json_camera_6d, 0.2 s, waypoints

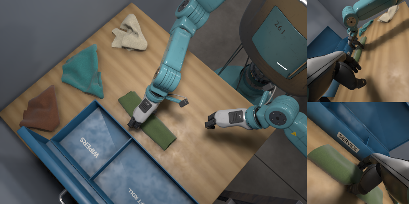R -30 61 931, 0 29 96, -76 62 -19, 57, tips 15 11 125, 20 82 125, 5 83 125. L 217 69 837, -1 30 95, 100 -1 1, 31, tips 15 -24 124, 21 -70 125, 4 -70 125. Base. Camera 1773, 1 -29 -96
{"right": {"position": [-0.030, 0.061, 0.931], "rotation": [0.653, 0.727, -0.214, -0.757, 0.624, -0.190], "gripper": 0.057, "thumb": [0.015, 0.011, 0.125], "index": [0.020, 0.082, 0.125], "middle": [0.005, 0.083, 0.125]}, "left": {"position": [0.217, 0.069, 0.837], "rotation": [-0.014, -0.955, 0.297, 1.000, -0.010, 0.014], "gripper": 0.031, "thumb": [0.015, -0.024, 0.124], "index": [0.021, -0.070, 0.125], "middle": [0.004, -0.070, 0.125]}, "base": [0.000, 0.000, 0.000]}

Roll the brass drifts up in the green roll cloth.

{"right": {"position": [-0.030, 0.058, 0.929], "rotation": [0.653, 0.725, -0.218, -0.757, 0.626, -0.185], "gripper": 0.042, "thumb": [0.018, 0.049, 0.115], "index": [0.020, 0.055, 0.120], "middle": [0.004, 0.067, 0.122]}, "left": {"position": [0.217, 0.069, 0.837], "rotation": [-0.014, -0.955, 0.297, 1.000, -0.010, 0.014], "gripper": 0.031, "thumb": [0.015, -0.025, 0.124], "index": [0.021, -0.070, 0.125], "middle": [0.004, -0.070, 0.125]}, "base": [0.000, 0.000, 0.000]}
